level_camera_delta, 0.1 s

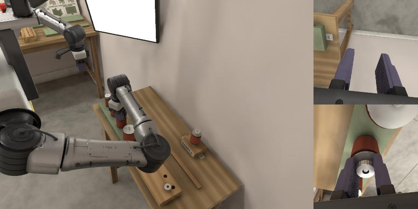R -122 739 728, 0 100 0, -47 0 -88, 25. L -346 653 973, 0 100 0, -46 0 89, 35. Base. Camera 842, 4 67 74, 100 -6 0

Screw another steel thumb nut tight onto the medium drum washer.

R500500500500534500514 L500500500 B500500500
